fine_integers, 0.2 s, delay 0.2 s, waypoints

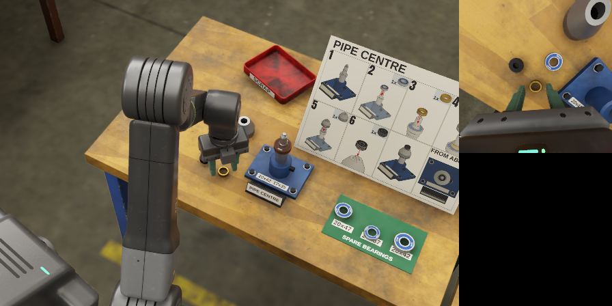R 508 61 26, 0 0 -100, 68 -74 0, 43. Base. Camera -270 -323 1266, 54 25 -81, 44 -90 1
50755,6050,2621,-29279,-11372,-67,4318,0,0,0

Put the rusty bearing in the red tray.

51204,5270,10271,-29314,-11420,-31,6188,-42,-11,0
